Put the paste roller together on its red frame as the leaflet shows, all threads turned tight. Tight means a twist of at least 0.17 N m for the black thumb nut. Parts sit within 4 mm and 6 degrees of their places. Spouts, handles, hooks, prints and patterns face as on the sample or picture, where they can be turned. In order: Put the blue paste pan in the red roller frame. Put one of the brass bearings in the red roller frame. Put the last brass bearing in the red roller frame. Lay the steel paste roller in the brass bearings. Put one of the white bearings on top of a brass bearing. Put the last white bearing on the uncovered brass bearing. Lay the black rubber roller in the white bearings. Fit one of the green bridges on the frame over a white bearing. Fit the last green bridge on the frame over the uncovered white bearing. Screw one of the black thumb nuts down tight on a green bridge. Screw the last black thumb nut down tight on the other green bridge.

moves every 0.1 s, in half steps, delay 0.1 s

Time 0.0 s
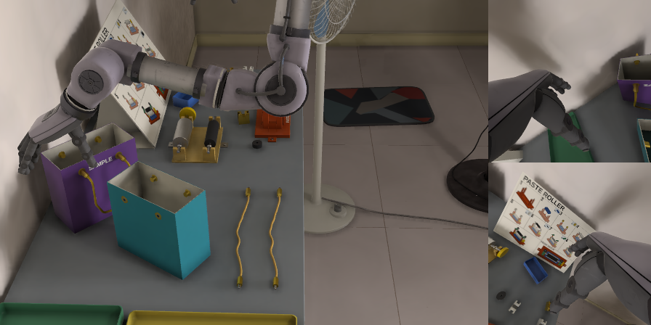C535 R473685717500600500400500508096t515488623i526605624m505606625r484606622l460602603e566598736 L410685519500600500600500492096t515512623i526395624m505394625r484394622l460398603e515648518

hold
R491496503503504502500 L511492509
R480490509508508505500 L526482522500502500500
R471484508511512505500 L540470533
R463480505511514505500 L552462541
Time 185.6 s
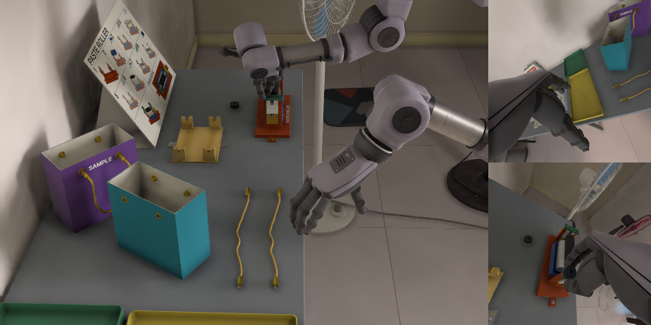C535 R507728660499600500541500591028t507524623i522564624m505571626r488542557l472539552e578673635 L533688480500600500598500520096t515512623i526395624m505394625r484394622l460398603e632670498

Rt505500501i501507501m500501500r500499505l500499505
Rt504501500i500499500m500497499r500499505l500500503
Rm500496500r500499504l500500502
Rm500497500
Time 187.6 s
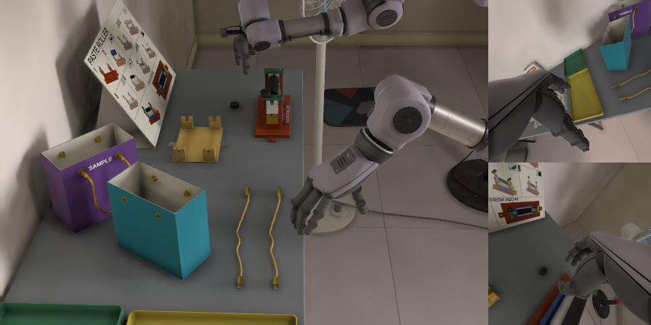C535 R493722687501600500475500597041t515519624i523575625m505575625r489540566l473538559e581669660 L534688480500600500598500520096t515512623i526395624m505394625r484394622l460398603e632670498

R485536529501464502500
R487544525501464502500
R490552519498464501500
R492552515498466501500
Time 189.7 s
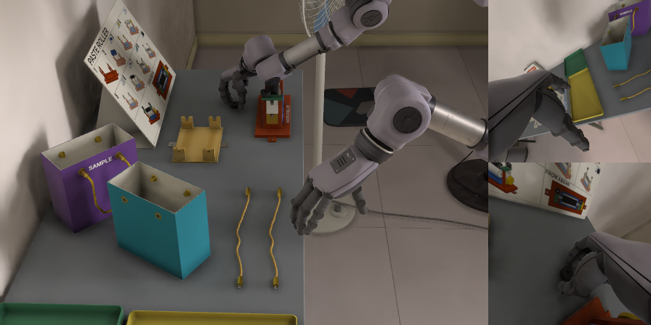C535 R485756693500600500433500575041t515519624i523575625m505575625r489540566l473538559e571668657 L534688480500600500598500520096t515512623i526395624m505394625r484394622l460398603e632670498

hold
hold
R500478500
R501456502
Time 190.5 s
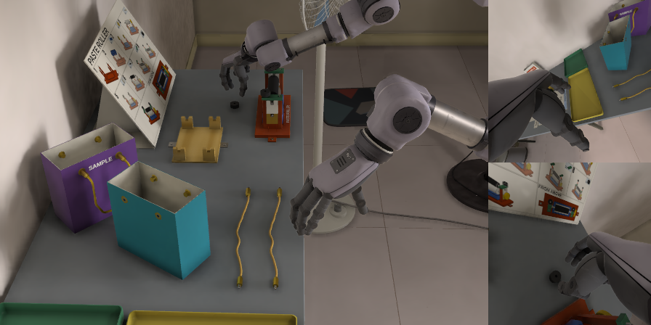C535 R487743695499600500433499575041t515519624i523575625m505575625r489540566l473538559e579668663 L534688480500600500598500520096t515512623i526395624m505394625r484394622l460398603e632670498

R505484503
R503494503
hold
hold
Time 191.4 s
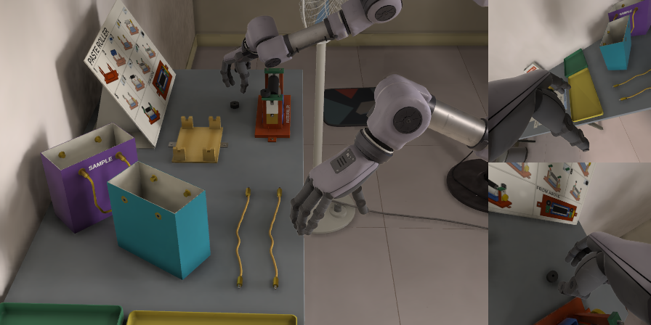C535 R487743695501600500433500575041t515519624i523575625m505575625r489540566l473538559e580668664 L534688480500600500598500521096t515512623i526395624m505394625r484394622l460398603e632670498

R496542495
R497540497
R499536498
R500526500
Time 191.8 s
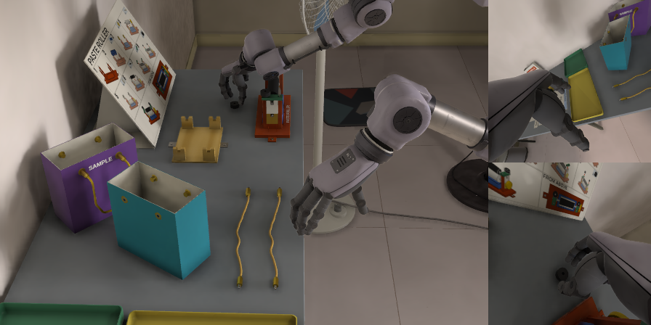C535 R486753694501600500433501575041t515519624i523575625m505575625r489540566l473538559e573668658 L534688480500600500598500520096t515512623i526395624m505394625r484394622l460398603e632670498

R501514502
hold
R500500500
hold
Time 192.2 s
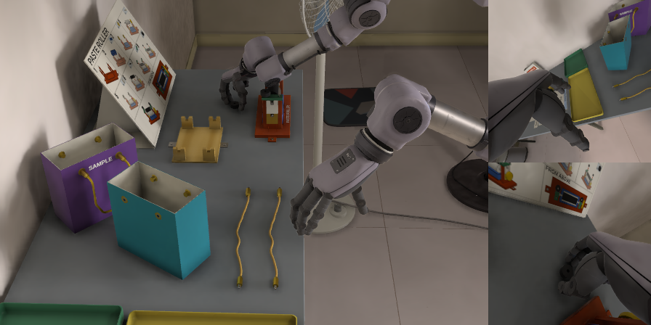C535 R486756694501600500433500575041t515519624i523575625m505575625r489540566l473538559e570668657 L534688480500600500598500520096t515512623i526395624m505394625r484394622l460398603e632670498

Rt500502500i500499500m500498500
Rt500505500i500496500m500495500
Rm500495500
Rt500504500i500496500m500495500
Rt500503500i500496500m500495500
Rt500503500i500496500m500495500
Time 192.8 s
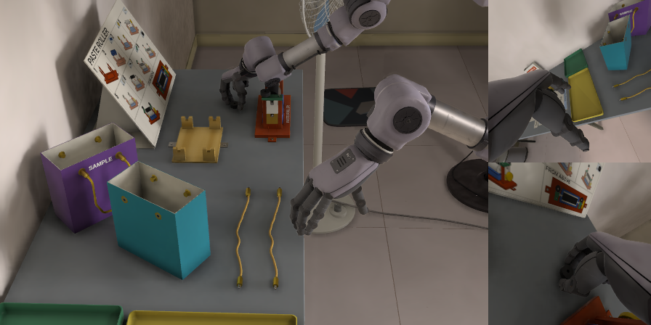C535 R486756694501600500433500575030t515524624i523570625m505569625r489540566l473538559e570668657 L534688480500600500598500520096t515512623i526395624m505394625r484394622l460398603e632670498

Rt500503500i500496500m500495500
Rt500504500i500496500m500495500
Rt500504500i500496500m500495500
Rt500499500i500496500m500499500
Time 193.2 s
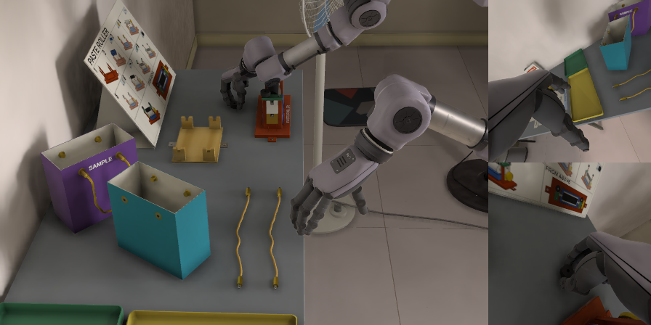C535 R486756694501600500433500575022t515527624i522565625m505563626r489540566l473538559e570668657 L534688480500600500598500520096t515512623i526395624m505394625r484394622l460398603e632670498

Rt500503499i500499500m500498499
Rt501512497i500496499m500494497r500500498l500500499
Rt502520494i500493498m500491496r500500497l500500497
Rr500500497
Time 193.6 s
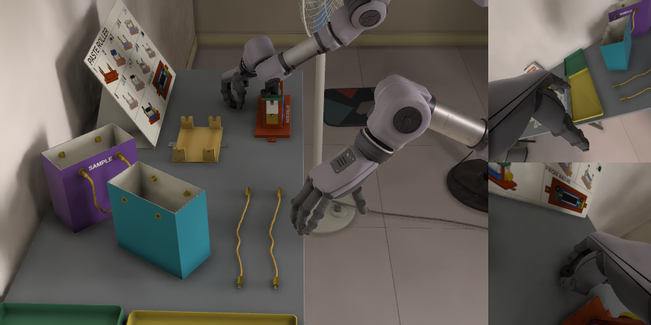C535 R486756694501600500433500575020t515528624i522564625m505562625r489540565l473538559e570668657 L534688480500600500598500520096t515512623i526395624m505394625r484394622l460398603e632670498

Rt502518495i499491497m500491496r500500497l500500498
Rr500500497l500500498
Rt501518495i499490497m500490496r500500497l500500498
Rr500501497l500500498
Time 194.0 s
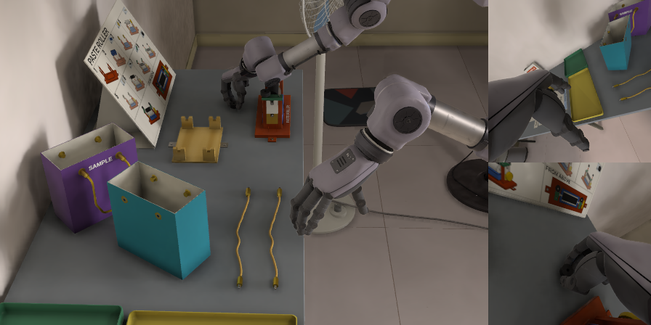C535 R486756694501600500433500575018t515530624i522564625m505561625r489540561l473538555e570668657 L534688480500600500598500520096t515512623i526395624m505394625r484394622l460398603e632670498

Rt501519494r500501497l500501498
R500496500t502520494i499490497l500501498
R500480500r500501498l500501498
R500458500
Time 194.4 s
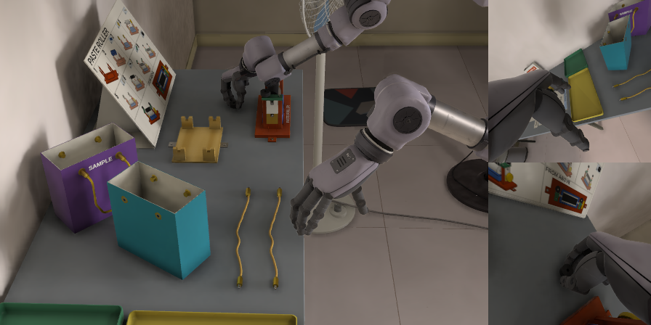C535 R486755694501600500433500575018t515530624i522564625m505561625r488541557l473539553e571668657 L534688480500600500598500520096t515512623i526395624m505394625r484394622l460398603e632670498

R500434500
R500414500r500501499l500501499
R500404500
R501404502
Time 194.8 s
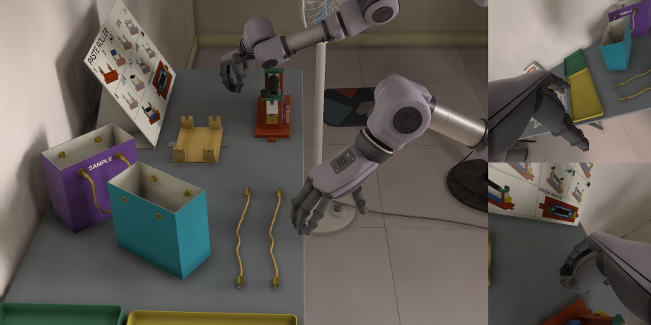C535 R486740694500600500433500575018t515530624i522564625m505561625r488542556l472540551e579668663 L534688480500600500598500520096t515512623i526395624m505394625r484394622l460398603e632670498

R505414503500498500500
R514432504500494500500
R525460505499482498500
R535484510499472498500
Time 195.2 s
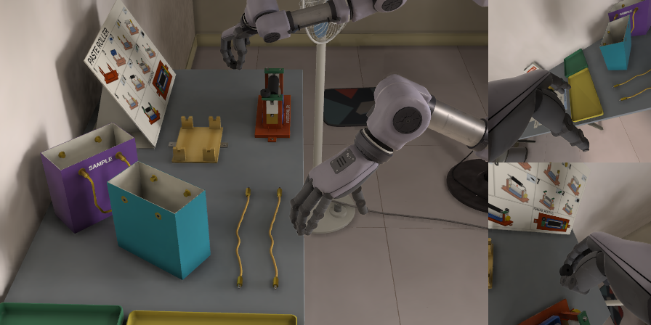C535 R488722694500600500431500572018t515530624i522564625m505561625r488543556l472540551e586664673 L534688480500600500598500520096t515512623i526395624m505394625r484394622l460398603e632670498

R543500510500468500500
R549506511500466500500
R549508511497466500500
R547506512497466500500
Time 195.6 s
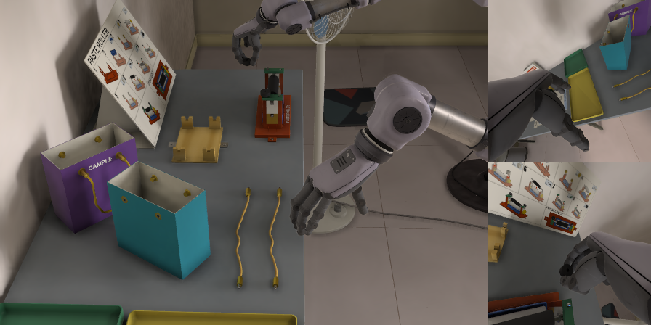C535 R498723696501600501415500553018t515530624i522564625m505561625r488543556l472540551e597657685 L534688480500600500598500520096t515512623i526395624m505394625r484394622l460398603e632670498

R549506511500466500500
R548508509500468500500t501520493
R536506508498474501500
R525504507498482501500
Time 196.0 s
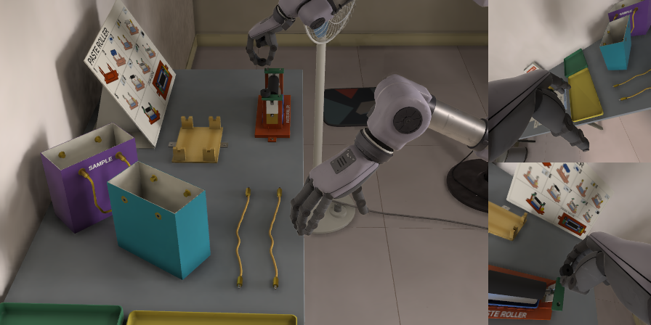C535 R508724698500600500405500531018t515530624i522564625m505561625r488543556l472540551e606645696 L534688480500600500598500520096t515512623i526395624m505394625r484394622l460398603e632670498

R514502504500490500500
R506502500
hold
R500500500499500498500
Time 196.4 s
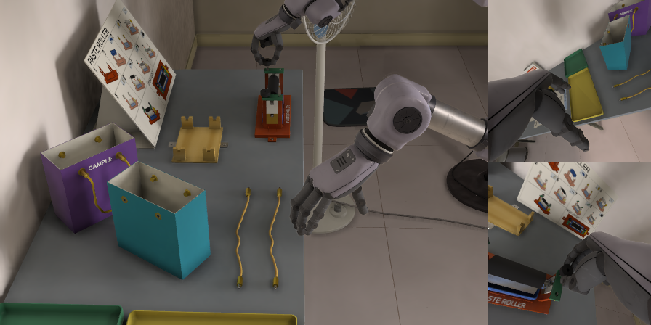C535 R510724699500600500403500524018t515530624i522564625m505561625r488543556l472540551e608641699 L534688480500600500598500520096t515512623i526395624m505394625r484394622l460398603e632670498

hold
hold
hold
R500506500
R501512502501500502500
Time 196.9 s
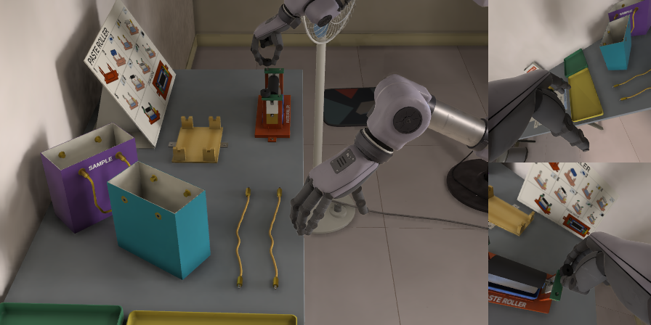C535 R510724699501600500403501524018t515530624i522564625m505561625r488543556l472540551e607640700 L534688480500600500598500520096t515512623i526395624m505394625r484394622l460398603e632670498

R503514500
R502512499
hold
hold
